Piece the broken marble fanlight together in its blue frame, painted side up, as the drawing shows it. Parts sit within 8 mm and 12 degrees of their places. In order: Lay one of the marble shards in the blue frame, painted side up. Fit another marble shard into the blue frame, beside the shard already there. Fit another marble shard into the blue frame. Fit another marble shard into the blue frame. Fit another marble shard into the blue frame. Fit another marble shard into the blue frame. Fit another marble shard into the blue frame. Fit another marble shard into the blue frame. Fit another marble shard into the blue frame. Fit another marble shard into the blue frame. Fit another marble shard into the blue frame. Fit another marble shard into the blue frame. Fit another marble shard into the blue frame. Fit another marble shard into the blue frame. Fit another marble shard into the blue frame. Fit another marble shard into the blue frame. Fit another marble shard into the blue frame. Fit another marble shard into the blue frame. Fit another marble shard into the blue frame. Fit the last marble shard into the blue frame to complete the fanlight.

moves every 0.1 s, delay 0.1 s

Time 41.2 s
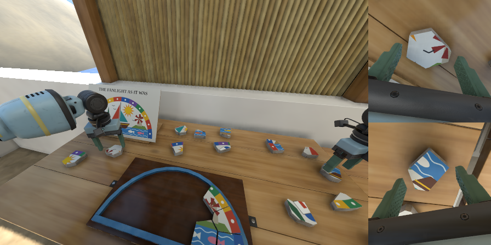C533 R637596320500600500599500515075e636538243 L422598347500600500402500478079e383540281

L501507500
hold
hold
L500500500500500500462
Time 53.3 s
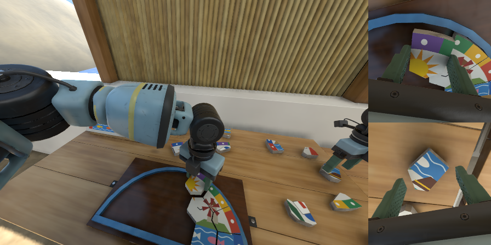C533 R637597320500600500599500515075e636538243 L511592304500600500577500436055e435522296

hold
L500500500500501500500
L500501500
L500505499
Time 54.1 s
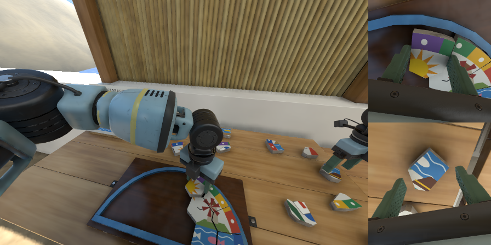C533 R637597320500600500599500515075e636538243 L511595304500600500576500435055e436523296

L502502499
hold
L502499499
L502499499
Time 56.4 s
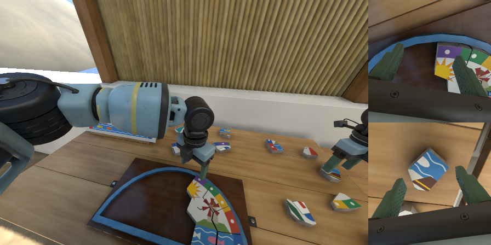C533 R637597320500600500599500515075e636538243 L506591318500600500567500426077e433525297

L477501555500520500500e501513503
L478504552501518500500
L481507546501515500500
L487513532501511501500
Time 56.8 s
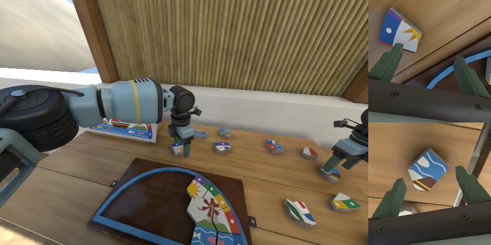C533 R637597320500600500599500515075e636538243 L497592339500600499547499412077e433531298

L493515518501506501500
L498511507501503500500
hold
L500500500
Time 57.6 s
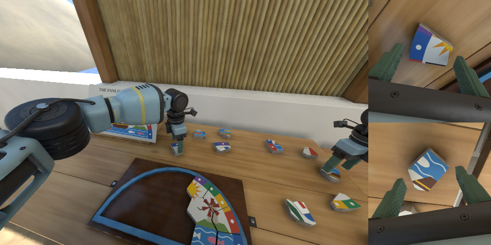C533 R637597320500600500599500515075e636538243 L492598351500600500534500406077e436536299

L501513499
L501509500
L500505500
hold
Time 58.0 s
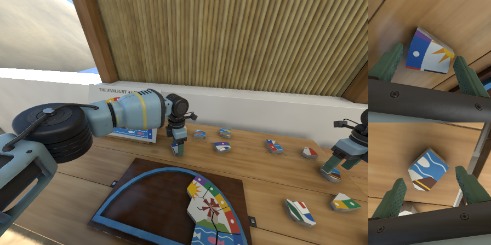C533 R637597320500600500599500515075e636538243 L493602351500600500534500406077e436539299

L500500500
L500500500500500500462
hold
L500500500
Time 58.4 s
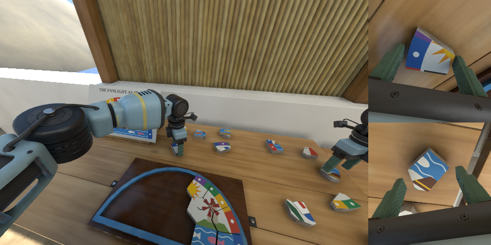C533 R637597320500600500599500515075e636538243 L493603351500600500534500406066e436539299

hold
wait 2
L500486500
L501473497500501500500e498483498
L504468481500508500500e489476496
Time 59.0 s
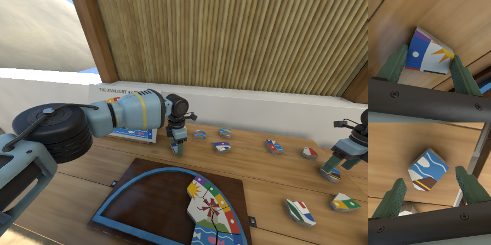C533 R637597320500600500599500515075e636538243 L493603351500600500534500406063e436538299

L507473462500516500500e481478496
L509483448500523500500e476483495
L510495440499528500500e480489496
L511499441499528500500e486493497
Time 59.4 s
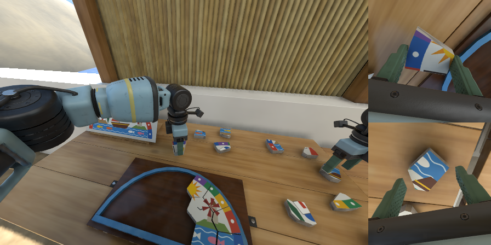C533 R637597320500600500599500515075e636538243 L495590340500600501518501402063e428529297

L510502445499524500500e493495498
L507506458499517500500
L505508473499511500500
L503506487
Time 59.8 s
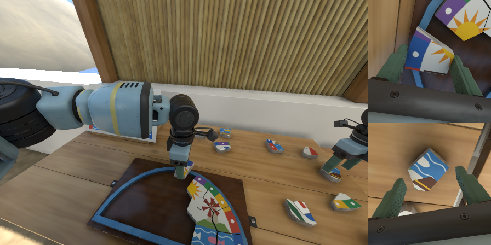C533 R637597320500600500599500515075e636538243 L499591314500600501478501402063e424526296

hold
hold
hold
L500502499
L501504498500501500500
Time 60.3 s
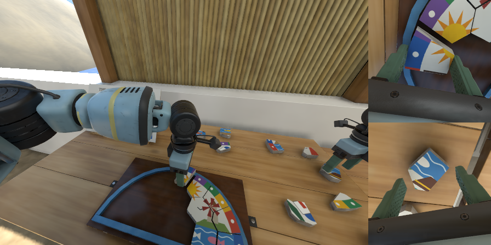C533 R637597320500600500599500515075e636538243 L500592311500600500474500403063e424527296

hold
L500502499
L500506499
L500511500
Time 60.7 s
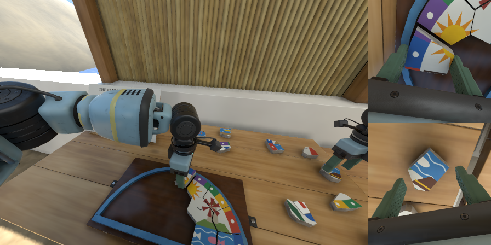C533 R637597320500600500599500515075e636538243 L500594310500600500473500404063e424528297

L500512500
L500511500
L501507500
L502503501
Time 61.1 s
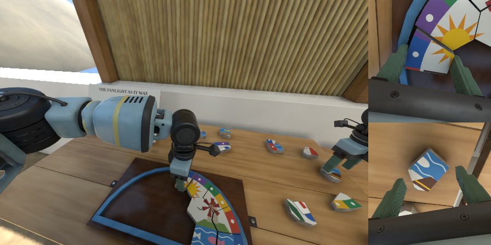C533 R637597320500600500599500515075e636538243 L500599310500600500473500404063e425531297

L502500502
L502500501
hold
L501500500500500500510
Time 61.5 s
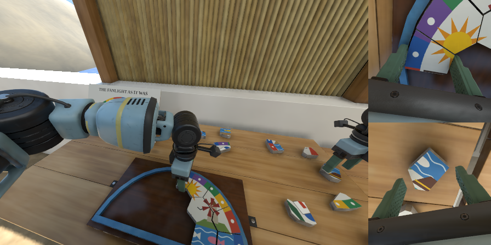C533 R637597320500600500599500515075e636538243 L501599310500600500473500404063e425532298

L501500500500500500507
hold
hold
hold
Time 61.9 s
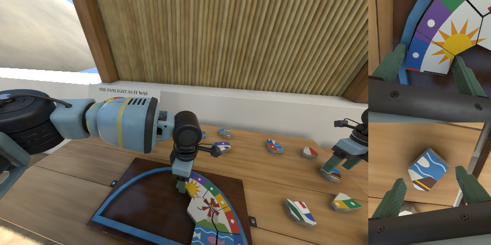C533 R637597320500600500599500515075e636538243 L501599310500600500473500404070e426532298

hold
R500506500500499500500 L499487500e500490498
R499512500500498500500 L498472500500499500500e497483496
R500511500 L491462499500497500500e489481494
R500507501 L479462498500495500540e478480491
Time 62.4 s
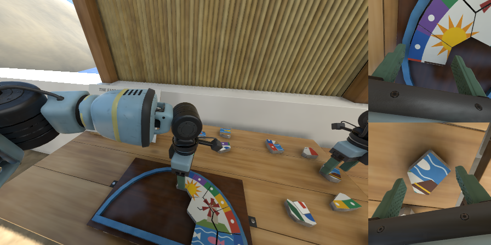C533 R636600320500600500599500516075e636539243 L500592310500600500474500403070e425528297

L463472497500493500500e465484488
R499501500500500500462 L450485495500492500500e453493485
L444494494499490500500e447498481
R500500500 L443498494499489500500e447503478
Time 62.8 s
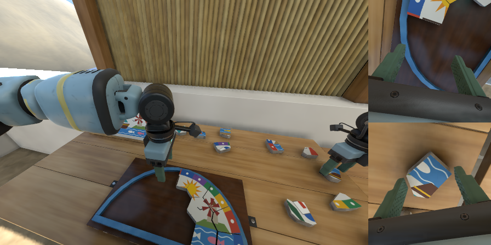C533 R636601320500600500599500516071e636539243 L486582309500600501483501401070e410522292

L443500494500489500500e448505474
L442500494500490500500e452506471
L442500494499490501500e454508468
L443500495499490501500e457511466
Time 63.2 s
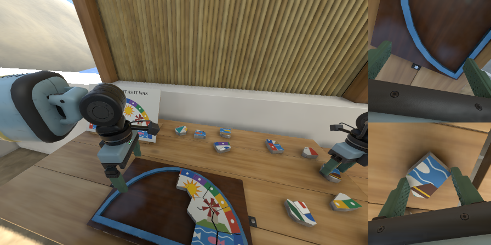C533 R636601320500600500599500516062e636539243 L460581307501600501499501400108e387523280

L447501495500491500500e462512465
L452500495500493500500e469511467
L463500496500495501500
L475500498500497501500
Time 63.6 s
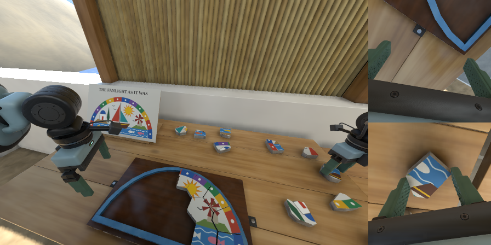C533 R637601320500600500599500516062e636539243 L437581305501600500513500401110e370529265

L488500499
hold
L500500500
hold
R500498500
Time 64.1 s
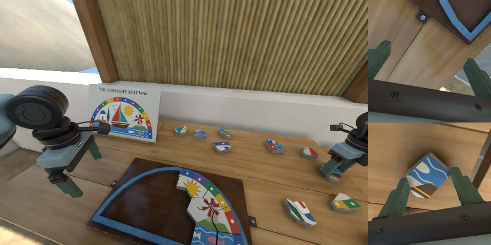C533 R636601320500600500599500516062e636539243 L430581304500600500515500401110e366531260

R500487500
R497475499500498500500
R483470495500490500500
R467471490500480500500
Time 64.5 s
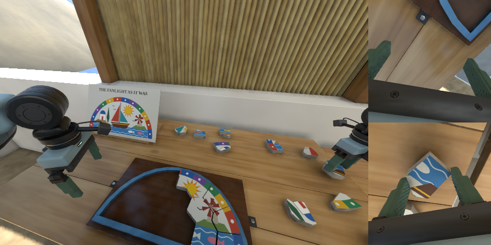C533 R635594320500600500598500519062e636538243 L430581304500600500515500401110e366531260

R453481486500471500500
R444492483500464501500
R440498482499459501500e500495498
R440500482499457501500
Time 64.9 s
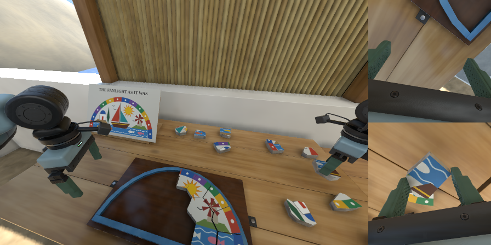C533 R617588314501600501583499555062e637536239 L430581304500600500515500401110e366531260

R439500482500454501500
R439500482499452501500
R440500482499450500500e490493518
R441500482500449500500e487491521
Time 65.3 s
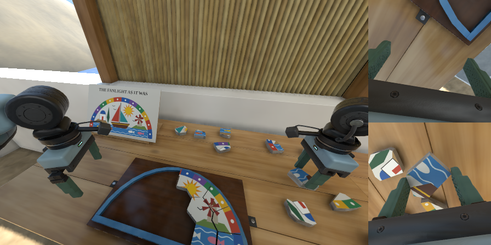C533 R588588305501600500520500598062e635534242 L430581304500600500515500401110e366531260

R442499483500449501500e485491523
R442500483499450501500
R443500483499450501500
R442500483499450501500
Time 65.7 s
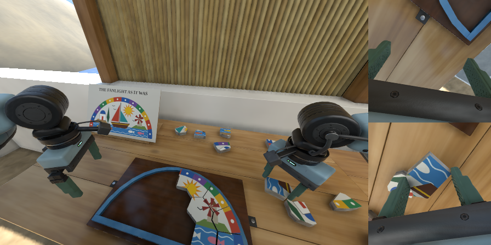C533 R563588297501600500446500584062e629530253 L430581304500600500515500401110e366530260

R442500483500450500500e467493535
R441500482500450500500e461492536
R441499482500452501500e458494534
R441500482500454501500e452496533
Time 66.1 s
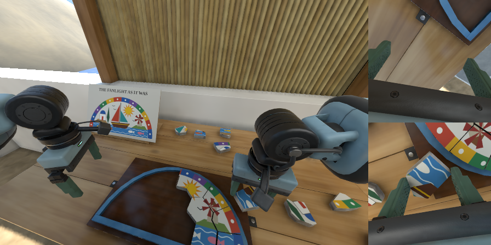C533 R538588290501600500403501524062e615528268 L430581304500600500515500401110e366531260

R441500482500456500500e449497531
R441499482499459500500e445499528
R444501483499464501500e446500522
R449502485500470501500e451502517
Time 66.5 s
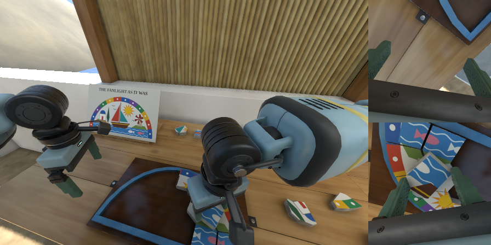C533 R512588281501600500408501460062e592526282 L430581304500600500515500401110e366530260

R462506489500478501500e461504511
R475508493500486501500e475507507
R489506497500493500500e487504503
Re497501501
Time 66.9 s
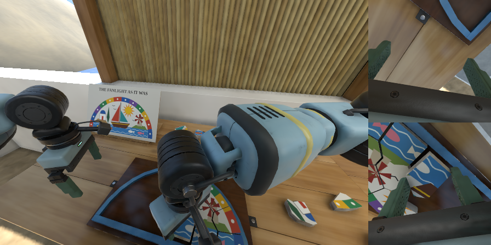C533 R498591277500600500423500436062e575528287 L430581304500600500515500401110e366530260

R500500500
hold
hold
R501501501
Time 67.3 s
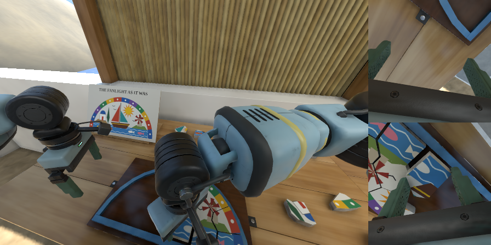C533 R497591277500600500424500434062e574529288 L430581304500600500515500401110e366531260

R502503502
R501503502
R500503501
R500505500
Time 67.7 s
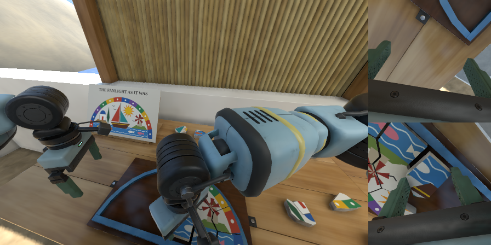C533 R498592278500600500424500435062e574530288 L430581304500600500515500401110e366531260

R500509499
R500511500
R500510500
R501506499
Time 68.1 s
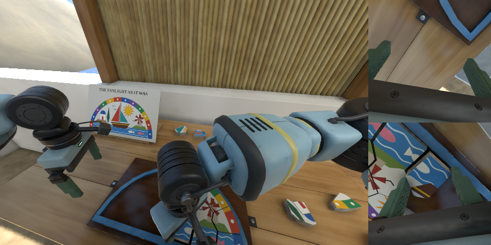C533 R498597278500600500424500435062e574532288 L430581304500600500515500401110e366531260

R502501499
R502499499
R502499498
R502500498
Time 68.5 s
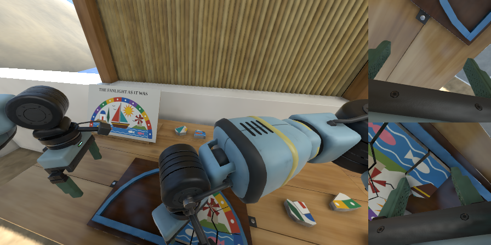C533 R498598277500600500424500435062e574533288 L430581304500600500515500401110e366531260

hold
R501500499
R501500499500500500510
R500500500500500500507
